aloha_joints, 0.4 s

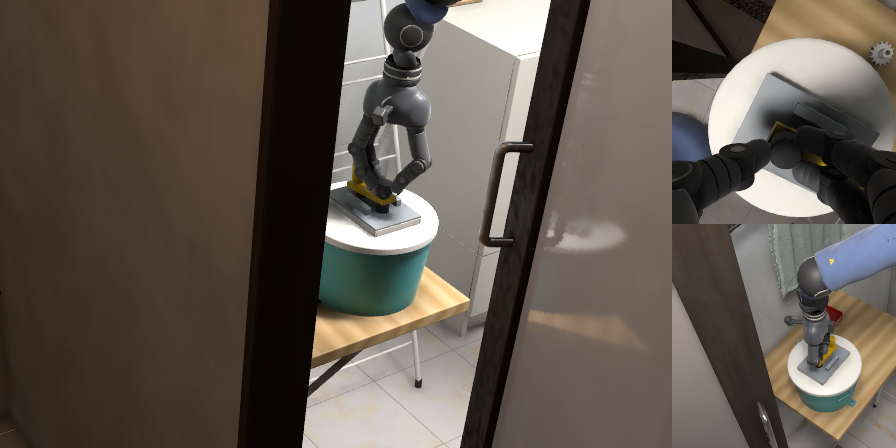R joints 132 29 -147 106 -49 25 -147, 774 -270 226, 1 0 -100, 58 -82 0, 17, tips 0 -21 176, 15 18 177, -15 18 178. Torso joints 637. Base. Camera 1647 1129 1083, -42 -75 -50, -89 44 10
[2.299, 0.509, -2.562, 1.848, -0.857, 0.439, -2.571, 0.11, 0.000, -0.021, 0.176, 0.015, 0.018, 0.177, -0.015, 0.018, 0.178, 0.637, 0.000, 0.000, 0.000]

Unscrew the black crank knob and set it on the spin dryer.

[2.294, 0.529, -2.526, 1.845, -0.902, 0.436, -2.584, 0.01, 0.000, -0.013, 0.173, 0.015, 0.014, 0.176, -0.015, 0.013, 0.176, 0.637, 0.000, 0.000, 0.001]
